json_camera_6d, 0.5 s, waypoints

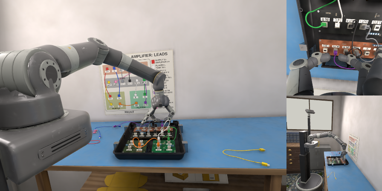R 122 165 1005, 13 97 19, -98 10 15, 21, tips 0 -23 157, 30 124 157, 0 22 160, -30 124 157. Base. Camera 437, -8 -98 -19
{"arm": {"position": [0.122, 0.165, 1.005], "rotation": [-0.130, 0.203, -0.970, -0.983, 0.103, 0.153], "gripper": 0.021, "thumb": [0.000, -0.023, 0.157], "index": [0.030, 0.124, 0.157], "middle": [0.000, 0.022, 0.160], "ring": [-0.030, 0.124, 0.157]}, "base": [0.000, 0.000, 0.000]}

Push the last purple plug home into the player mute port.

{"arm": {"position": [0.120, 0.090, 0.981], "rotation": [-0.164, 0.208, -0.964, -0.754, 0.604, 0.258], "gripper": 0.021, "thumb": [0.000, -0.023, 0.158], "index": [0.030, 0.124, 0.157], "middle": [0.000, 0.022, 0.160], "ring": [-0.030, 0.124, 0.157]}, "base": [0.000, 0.000, 0.000]}
